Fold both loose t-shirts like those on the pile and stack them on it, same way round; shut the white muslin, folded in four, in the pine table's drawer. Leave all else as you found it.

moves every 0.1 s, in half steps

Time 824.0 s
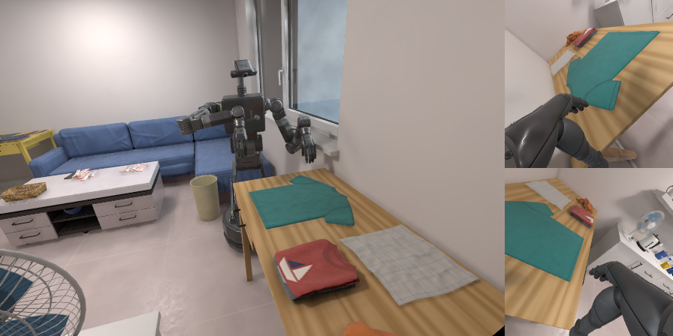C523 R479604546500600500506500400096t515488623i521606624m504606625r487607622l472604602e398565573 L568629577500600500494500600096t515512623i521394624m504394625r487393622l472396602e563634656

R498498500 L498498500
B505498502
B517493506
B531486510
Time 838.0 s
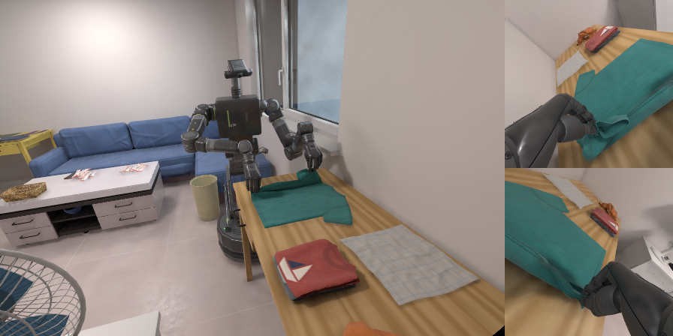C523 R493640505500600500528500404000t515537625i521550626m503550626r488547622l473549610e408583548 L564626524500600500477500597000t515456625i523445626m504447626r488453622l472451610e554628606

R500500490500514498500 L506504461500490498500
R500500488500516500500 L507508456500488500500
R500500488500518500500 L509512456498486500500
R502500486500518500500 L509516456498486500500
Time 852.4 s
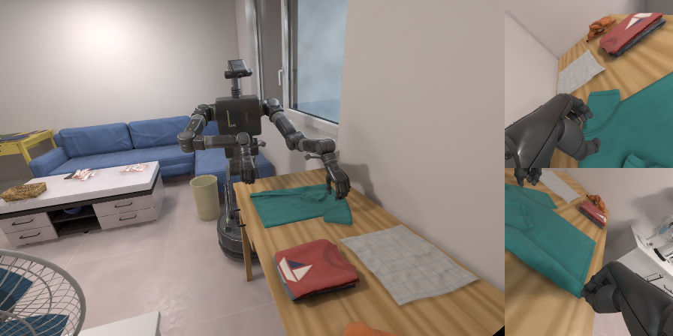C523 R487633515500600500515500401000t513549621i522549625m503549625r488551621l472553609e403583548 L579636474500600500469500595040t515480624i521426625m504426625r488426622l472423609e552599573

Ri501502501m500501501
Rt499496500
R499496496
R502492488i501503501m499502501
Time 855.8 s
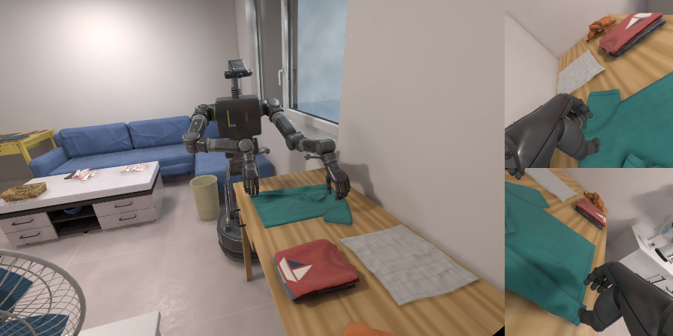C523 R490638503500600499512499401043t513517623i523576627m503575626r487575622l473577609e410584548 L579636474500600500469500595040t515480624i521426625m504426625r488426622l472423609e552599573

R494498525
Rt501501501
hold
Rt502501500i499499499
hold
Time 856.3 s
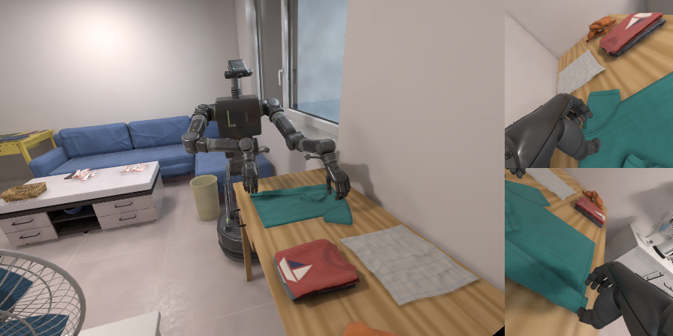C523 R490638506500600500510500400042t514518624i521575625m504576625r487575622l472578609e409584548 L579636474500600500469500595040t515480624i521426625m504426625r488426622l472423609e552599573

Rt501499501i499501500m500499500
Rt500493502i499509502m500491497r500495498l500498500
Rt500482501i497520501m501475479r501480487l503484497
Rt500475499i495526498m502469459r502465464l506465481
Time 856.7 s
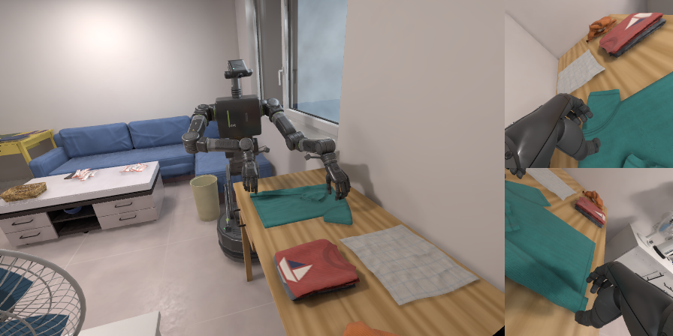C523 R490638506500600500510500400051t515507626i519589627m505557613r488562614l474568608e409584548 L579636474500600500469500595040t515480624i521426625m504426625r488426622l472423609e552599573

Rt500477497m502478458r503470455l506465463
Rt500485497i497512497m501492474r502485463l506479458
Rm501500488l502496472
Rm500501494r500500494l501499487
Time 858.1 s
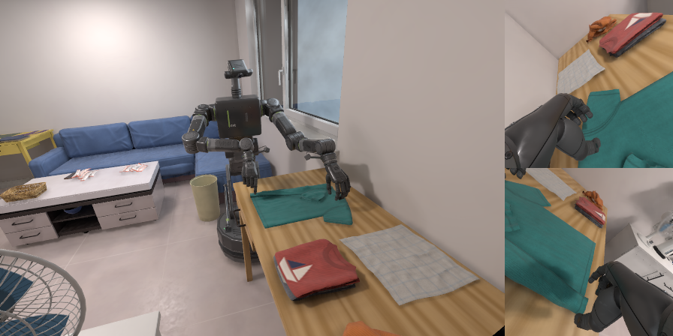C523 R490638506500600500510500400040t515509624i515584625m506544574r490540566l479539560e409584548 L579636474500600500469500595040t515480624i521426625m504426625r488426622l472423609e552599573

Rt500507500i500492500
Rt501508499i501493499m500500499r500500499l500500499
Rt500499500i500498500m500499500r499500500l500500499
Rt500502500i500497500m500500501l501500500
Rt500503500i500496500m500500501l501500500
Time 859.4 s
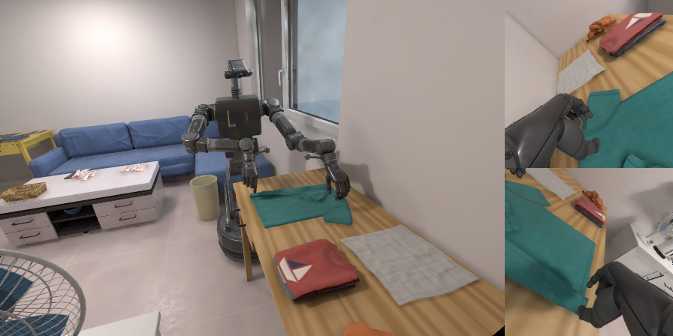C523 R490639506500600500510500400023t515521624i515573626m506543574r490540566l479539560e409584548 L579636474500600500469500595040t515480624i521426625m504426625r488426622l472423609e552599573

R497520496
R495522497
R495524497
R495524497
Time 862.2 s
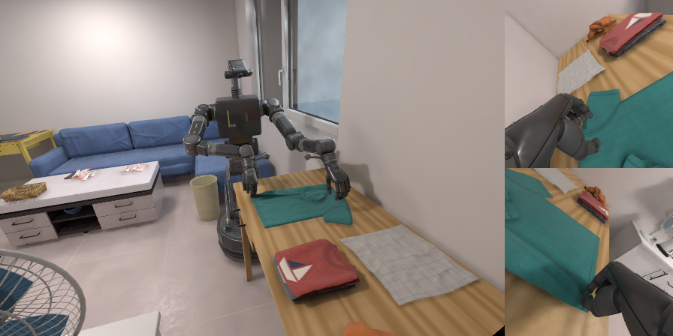C523 R489647506500600500510500400000t515537625i517552626m506543574r490540566l479539560e409588549 L579636474500600500469500595040t515480624i521426625m504426625r488426622l472423609e552599573

Rt500508499i500496499
Rt500507499i499499500
Rt502516494i502487495m500500498r500500499l500500499
Rt503527488i505475488m500500497r500500497l501500497
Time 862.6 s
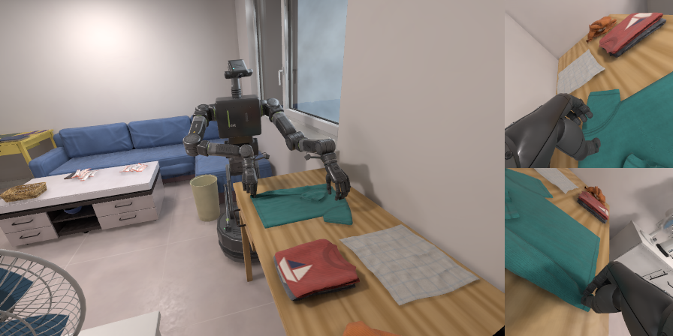C523 R489647506500600500510500400000t514539626i516553626m506543574r490540566l479539560e409588549 L579636474500600500469500595040t515480624i521426625m504426625r488426622l472423609e552599573

Rt505535482i507467482m500500497
Rt504535483m500500497r500500497
Rm500500497r500500497l501500497
R498492500m500500497
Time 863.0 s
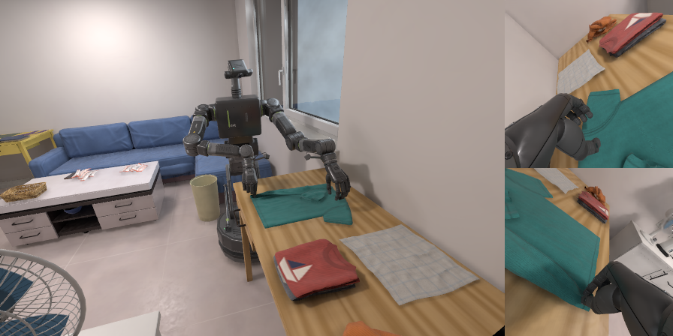C523 R489647506500600500510500400000t515540625i516552626m506543570r490540562l479539557e409588549 L579636474500600500469500595040t515480624i521426625m504426625r488426622l472423609e552599573

R498484498m500500497r500500497
R499476494m500500497r500500497l500500498
R499472492m500500497l500500498
R500474488m500500497r500501497l500500498
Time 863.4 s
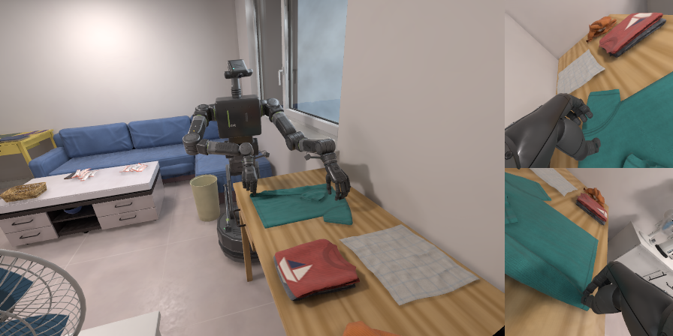C523 R489643505500600500510500400000t515540625i516552626m506543566r490540559l479539554e409586548 L579636474500600500469500595040t515480624i521426625m504426625r488426622l472423609e552599573

R501478484m500500497l500501498
R505482479m500501498
R504484477r499501499
R504490477m500501499r499501499l500501499
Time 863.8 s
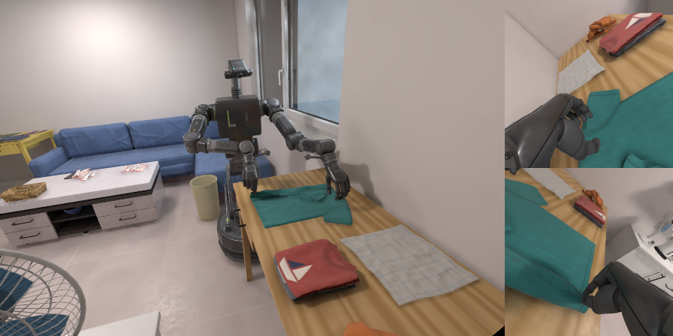C523 R490640501500600500510500400000t515540625i516552626m506544563r490541557l479540552e411584548 L579636474500600500469500595040t515480624i521426625m504426625r488426622l472423609e552599573

R505494479m500501499r500502499e516502501
R504494485l500501499
R501496494
Rl500501500
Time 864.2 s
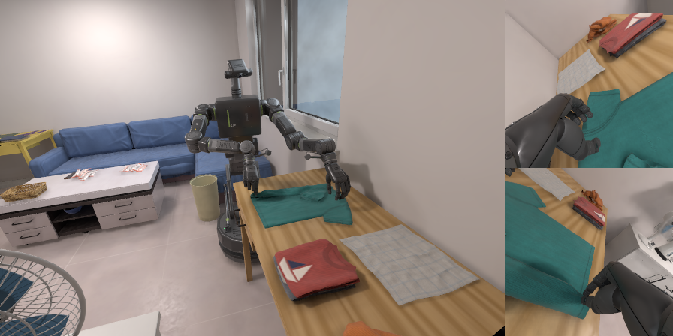C523 R491639497500600500510500400000t515540625i516552626m506545563r490543556l478541551e413584548 L579636474500600500469500595040t515480624i521426625m504426625r488426622l472423609e552599573

Rr499501500
hold
R498498500
R501504496
R505510491
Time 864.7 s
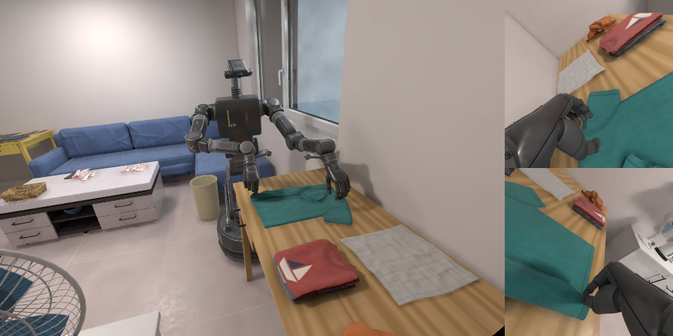C523 R492640496500600500510500400000t515540625i516552626m506545563r490543556l478542551e413584548 L579636474500600500469500595040t515480624i521426625m504426625r488426622l472423609e552599573

R506516487
R506520485
R504520487
R503516491
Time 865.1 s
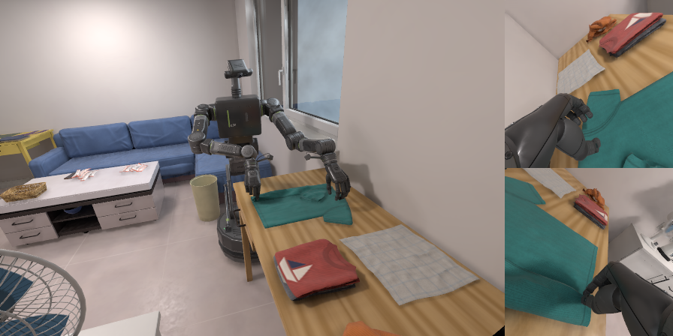C523 R493644493500600500510500400000t515540625i516552626m506545563r490543556l478542551e417585548 L579636474500600500469500595040t515480624i521426625m504426625r488426622l472423609e552599573

R499508496
R498502500
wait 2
R498498500t504530486i506472486m500500501
R497498496t502511494i502490495m500499505r500500503l501498503
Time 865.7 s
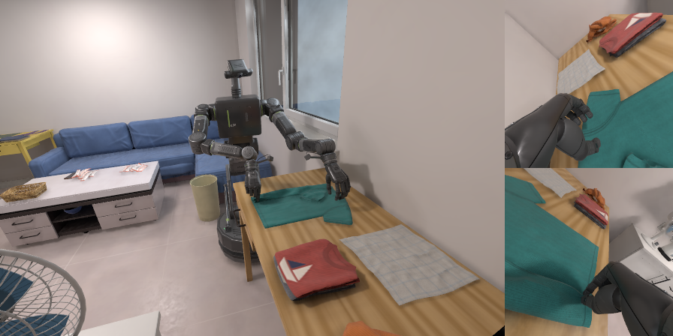C523 R493645493500600500510500400000t515540625i516552626m506545563r490543556l478542551e417586549 L579636474500600500469500595040t515480624i521426625m504426625r488426622l472423609e552599573

R499498494t500489499i499513500m500498510r501496506l501498506
R501496492t500481500i498521500m500500508r501496507l501498507
R501496492t500479500i498522500r500498506
R500496490t500487500i499514500m500500502r500500504l500499503
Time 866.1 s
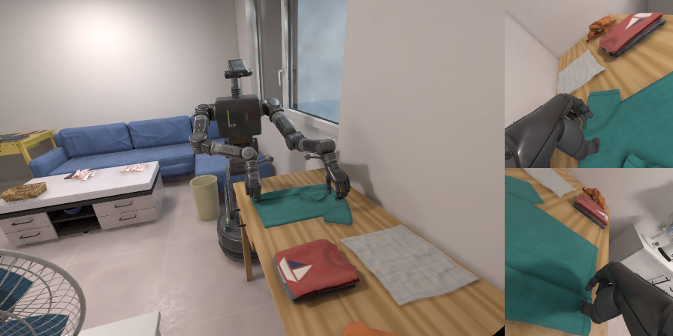C523 R493645491500600500510500400018t515524625i515570626m507544572r490539563l479540558e418586549 L579636474500600500469500595040t515480624i521426625m504426625r488426622l472423609e552599573

R500496488t500496500i500504500m500500502
R502496488r500500502
R503496483i500499500m500500501
R503494479i500499500
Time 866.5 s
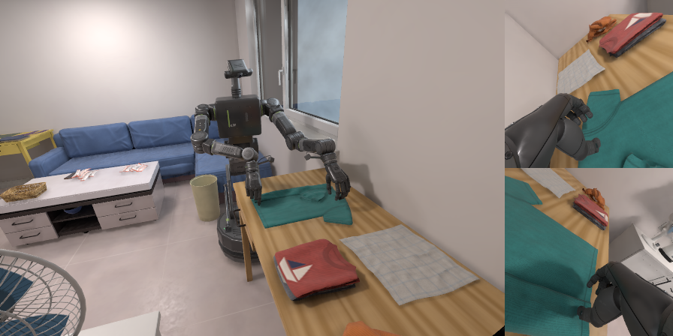C523 R494645488500600500510500400024t515520625i515574626m507544574r490540566l478539559e421585549 L579636474500600500469500595040t515480624i521426625m504426625r488426622l472423609e552599573

R503492479
R503488481
R503482483
R502476488
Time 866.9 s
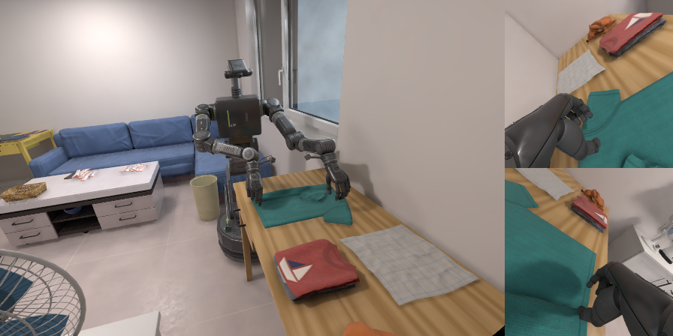C523 R495643484500600500510500400024t515520625i515573626m507544574r490540566l478539559e424583548 L579636474500600500469500595040t515480624i521426625m504426625r488426622l472423609e552599573

R501466492
R499456494
R499444496
R498442498
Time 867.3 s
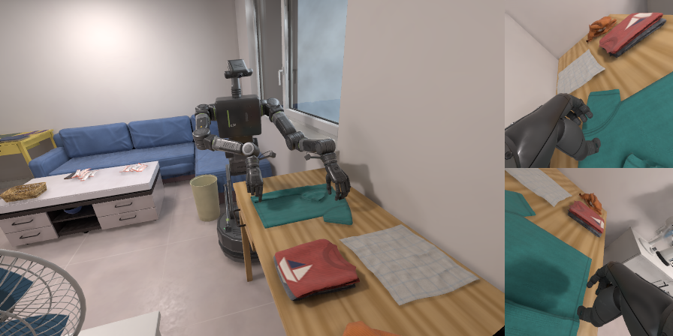C523 R496635482500600500510500400024t515520625i515573626m507544574r490540566l478539559e424579547 L579636474500600500469500595040t515480624i521426625m504426625r488426622l472423609e552599573

R498460500
hold
hold
hold
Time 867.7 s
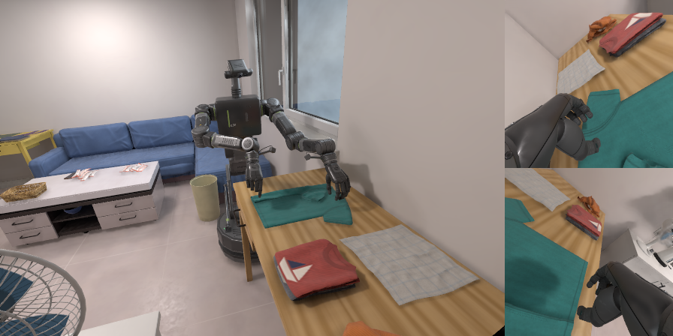C523 R496631482500600500510500400024t515520625i515573626m507544574r490540566l478539559e424577547 L579636474500600500469500595040t515480624i521426625m504426625r488426622l472423609e552599573

R488488500 L491476520t500496500i500504500m500504500r500504500l500505500
R477478498500496500500 L482456541500502500500
R467468497500494500500 L475440557500506500500t500498500i500501500m500501500l500504500
R463466498500494500500 L472436563502508500500t501490498i500504499m500502499
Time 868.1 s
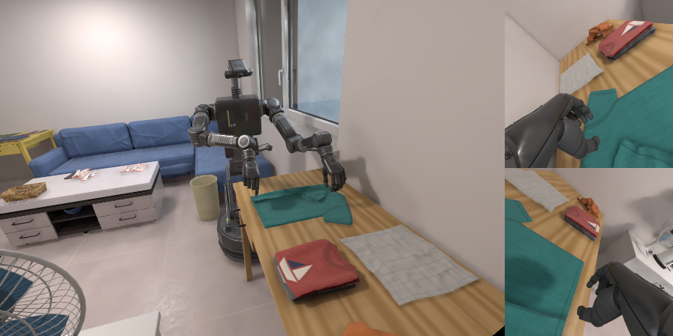C523 R491626481500600500513500401024t515520625i515573626m507544574r490540566l478539559e420575546 L576627482500600499471501596033t515477624i521429625m504429625r488429622l472428609e553605577

R461464498500494500500e461494496 L468438566502508500500t500499500i500501500m500501500
R459464498500492500500 L462444569500508500500t501493499i500504500m500503500
R453466499500492500500 L457462570500510500500t499504502i500499501m500500501
R451464500500492500500 L453476570502514500500t500503501
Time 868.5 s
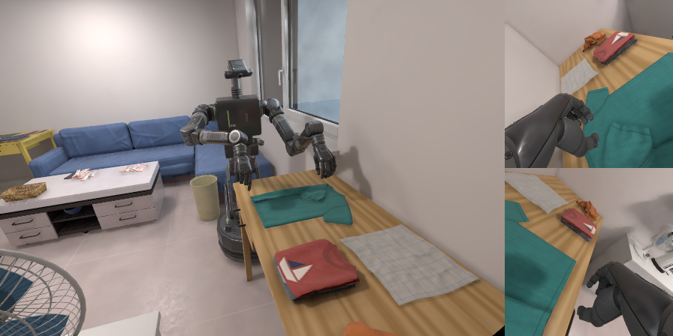C523 R483620480500600500518500402024t515520625i515573626m507544574r490540566l478539559e410573545 L568618496501600499477501597028t515473624i521431625m504431625r488430622l472428609e554612583

R450470502502490500500 L447488571502516502500
R448474502500490500500 L441492572502516502500t500502500
R446480505500490498500 L433494574502518502500
R446484507500488498500 L427494573500520500500
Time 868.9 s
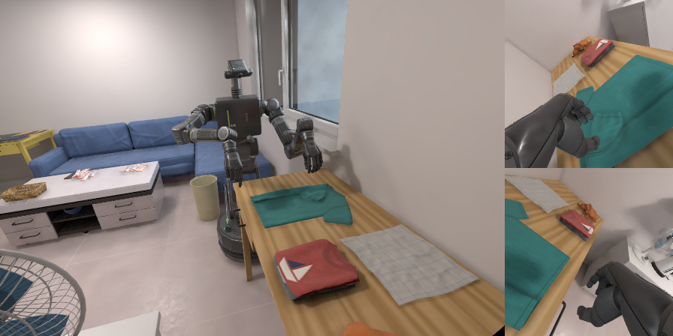C523 R472615481500600500525500403024t515520625i515573626m507544574r490540566l478539559e399571546 L556617510500600500489500599031t515476624i521430626m504430626r488430622l472428609e552620591

R445486511500488500500 L420494572500522500500
R443488513500488500500 L414494569502524500500
R442488517500488500500 L409494565502526502500
R440490520502488500500 L403494562500528502500e490516524
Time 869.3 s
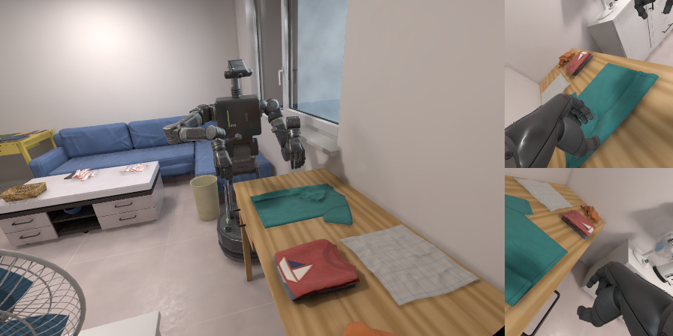C523 R461613483500600499533499406024t515520625i515573626m507544574r490540566l478539559e387570549 L539616524500600499505500600032t515476624i521430626m504430626r488430622l472428609e548626597

R443490523502488500500 L398496559500528502500e491512520
R444490527500488500500 L398496557502528500500e496506513
R444492529500488500500 L393496552502530500500e513498504
R446492529500488500500 L394496547500530500500e532486495
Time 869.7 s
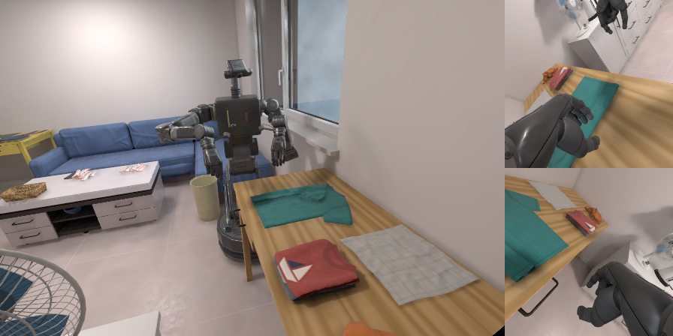C523 R449611488500600500541499409024t515520625i515573626m507544574r490540566l478539559e375570554 L518616535501600500525500597032t515476624i521430626m504430626r488430622l472428609e548627600

R448494531500488500500 L394498543500530502500e536478484
R449494535500488500500 L393498540500530502500e530470473
R453496534502488500500 L396496533500530502500e524464462
R454496532502488500500 L402498530502530502500e505470459
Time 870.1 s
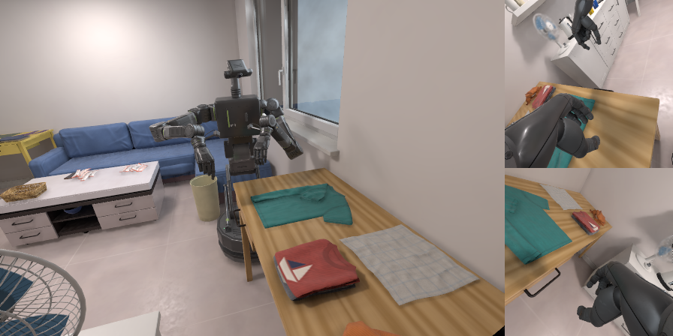C523 R439611495501600500549500413024t515520625i515573626m507544574r490540566l478539559e364569561 L496615542501600499545500589032t515476624i521430626m504430626r488430622l472428609e554622596

R458496531500490500500 L405498527502528502500e478484463
R462496530500492500500 L410498523500526502500
R466496528500492502500 L418496519500524502500
R472498525500492502500 L434498515500520502500
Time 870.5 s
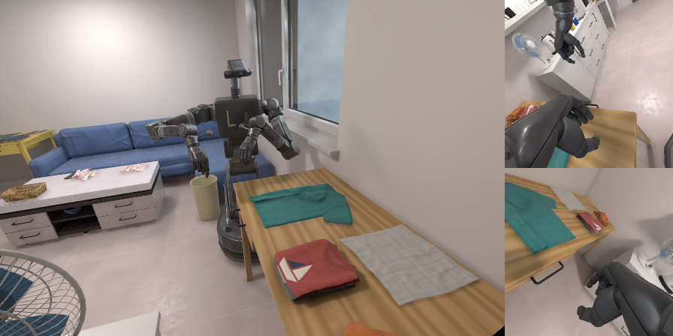C523 R431611500500600500554500416024t515520625i515573626m507544574r490540566l478539559e356569567 L479615546501600500560499580032t515476624i521430626m504430626r488430622l472428609e547620589

R484498517 L461498508
L486498504
hold
hold
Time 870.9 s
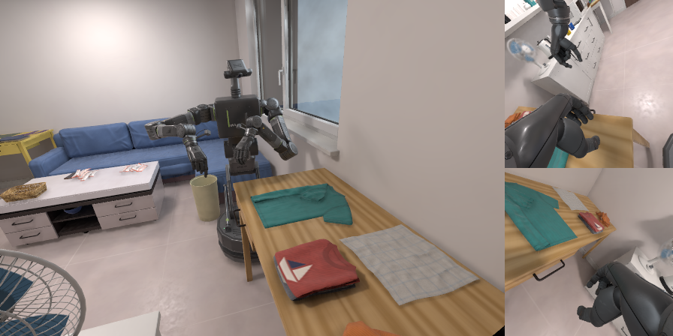C523 R430611501500600500555500417024t515520625i515573626m507544574r490540566l478539559e354568569 L475615547500600500562500578032t515476624i521430626m504430626r488430622l472428609e544620587

hold
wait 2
L505500503
R505496503
hold
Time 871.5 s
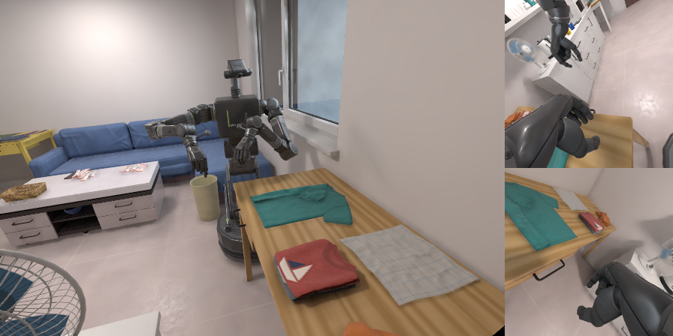C523 R430611502500600500555500417024t515520625i515573626m507544574r490540566l478539559e354568569 L475616547500600500562500578032t515476624i521430626m504430626r488430622l472428609e544620588

hold
hold
hold
R502498502500500498500
R505498505503500495500
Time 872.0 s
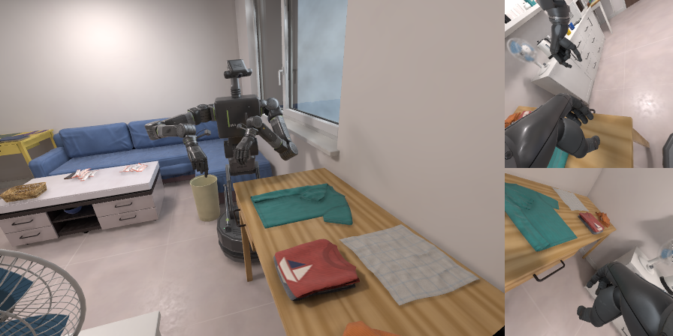C523 R430611502501600500555500417024t515520625i515573626m507544574r490540566l478539559e354568569 L475616547500600500562500578032t515476624i521430626m504430626r488430622l472428609e544620588

R507500507505502493500
R512500510509504491500
R514502512512504486500
R519500515515506481500
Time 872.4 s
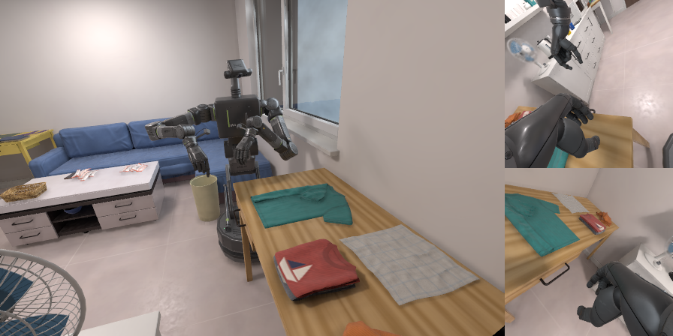C523 R433611504509599507553501415024t515520625i515573626m507544574r490540566l478539559e354569569 L475616547500600500562500578032t515476624i521430626m504430626r488430622l472428609e544620588

R521500515517508479500
R525498516520510474500e498502502
R527496518524510472500e498500502
R529490518527512467500e498502502
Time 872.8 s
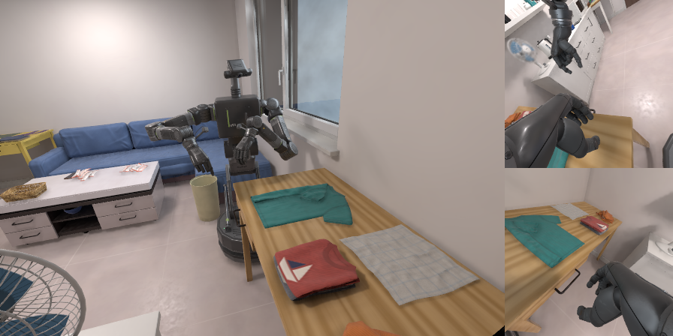C523 R438611507528594521548505412024t515520625i515573626m507544574r490540566l478539559e354570570 L475616547500600500562500578032t515476624i521430626m504430626r488430622l472428609e544620588

R531488517531516465500e498506502
R531482515532518462500e497506505
R530476511536520458500e497506505
R527470504537522455500e497506505
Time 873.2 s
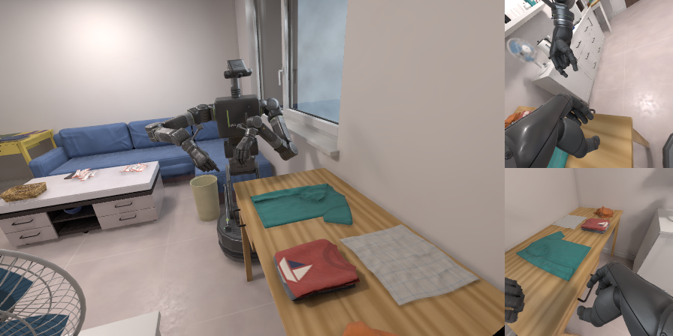C523 R445607510556575536539515409024t515520625i515573626m507544574r490540566l478539559e353571571 L475616547500600500562500578032t515476624i521430626m504430626r488430622l472428609e544620588

R524466498541526453500e497508505
R521458491543528451500e497510507
R516452483544532448500e497508507
R508450472546534448500e497508507
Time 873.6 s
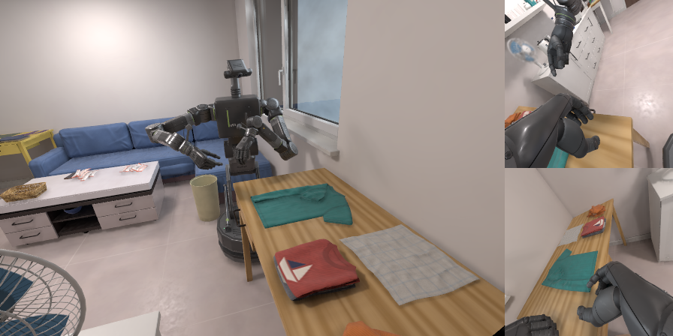C523 R450597507584538539528531409024t515520625i515573626m507544574r490540566l478539559e353573572 L475616547500600500562500578032t515476624i521430626m504430626r488430622l472428609e544620588

R498450462552536445500e497510507
R495440454559540438500e497512507
R497428456572542430500
R505422467585540422500
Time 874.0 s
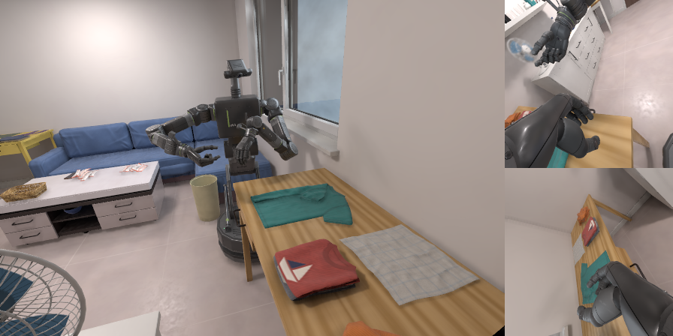C523 R449582497597481517525560424024t515520625i515573626m507544574r490540566l478539559e352575573 L475616547500600500562500578032t515476624i521430626m504430626r488430622l472428609e544620588

R506424477591532421500
R501434480594526420500e500528510
R491446479598520419500e500530512
R485462480600516419500e500532514
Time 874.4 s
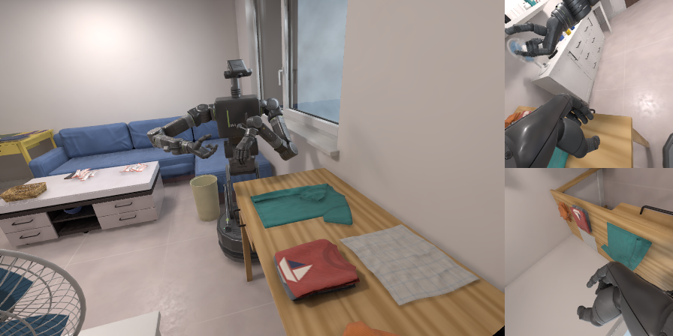C523 R447568490571436470555576466024t515520625i515573626m507544574r490540566l478539559e352580575 L476616547500600500562500578032t515476624i521430626m504430626r488430622l472428609e544620588

R481474481602512419500e498528514
R479488485602508419500e498528514
R480498489602506419500e500526514
R483506495600502419500
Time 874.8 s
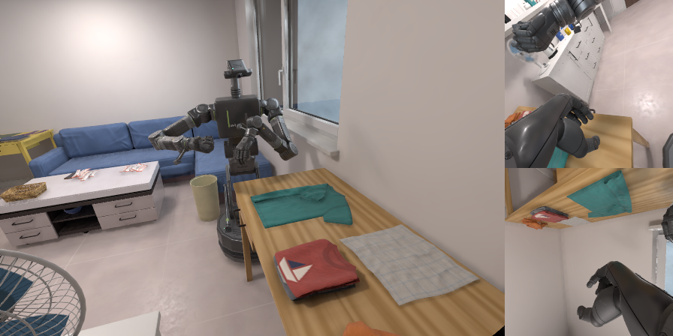C523 R441567485532448421590542508024t515520625i515573626m507544574r490540566l478539559e352585578 L475616547500600500562500578032t515476624i521430626m504430626r488430622l472428609e544620587

R486514500598502419500
R488522500599504421500
R485528496603510421500
R485536494607516420500e511522502
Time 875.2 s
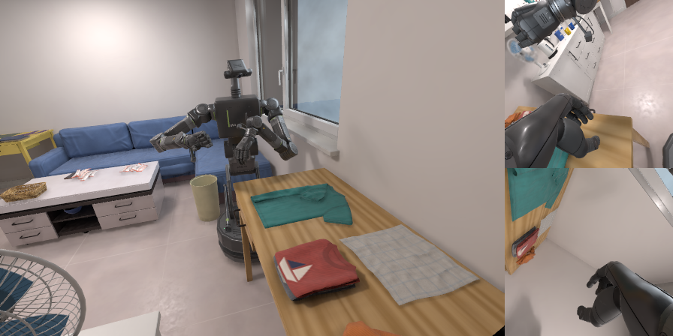C523 R437575483512503401597477511024t515520625i515573626m507544574r490540566l478539559e352590580 L475616547500600500562500578032t515476624i521430626m504430626r488430622l472428609e544620588

R488544500609518422500e512520498
R494548513608520426500e514522498
R501552528605518433500e516526497
R503548532593518449500e517524495
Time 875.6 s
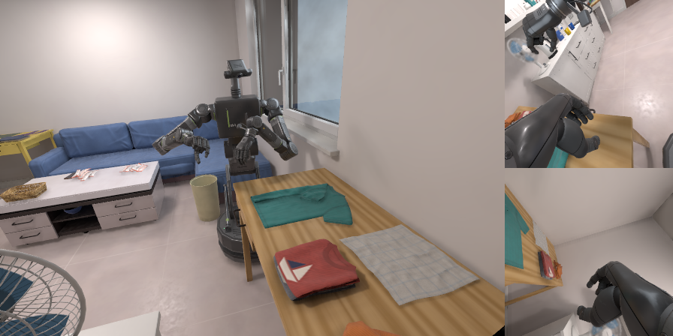C523 R436588487518565426573441466024t515520625i515573626m507544574r490540566l478539559e355594580 L475616547500600500562500578032t515476624i521430626m504430626r488430622l472428609e544620587

R498550525576516471500e523522490
R489550508556512497500e530518483
R484552499545504513500e533518477 L502498502
R484548501536498521500e534516474
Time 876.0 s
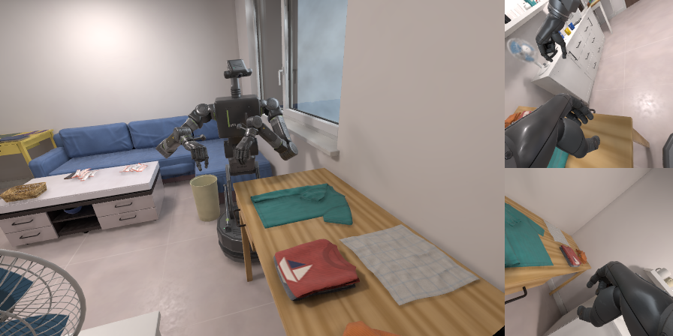C523 R433599490515588456569458440024t515520625i515573626m507544574r490540566l478539559e360599577 L475616547500600500562500578032t515476624i521430626m504430626r488430622l472428609e544620588

R485544506534494521500e535514476
R490538514531490519500e533510478
R493534519529486516500e531508479
R496526523527486514500e527508481
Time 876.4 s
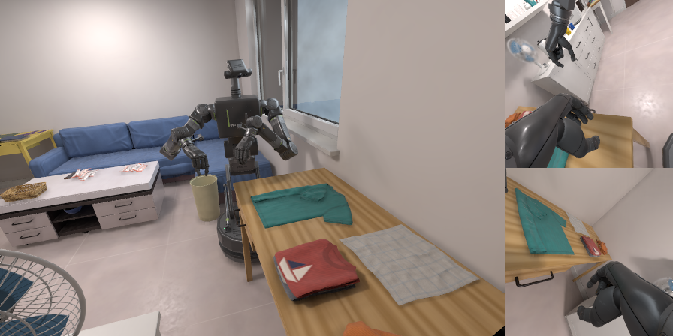C523 R431608493506597477577481440024t515520625i515573626m507544574r490540566l478539559e367601573 L475616547500600500562500578032t515476624i521430626m504430626r488430622l472428609e544620587

R498522523524486512500e526506484
R502516524522484509500e526504484
R502514524519484507500e522504486
R502510522517486505500e518504489
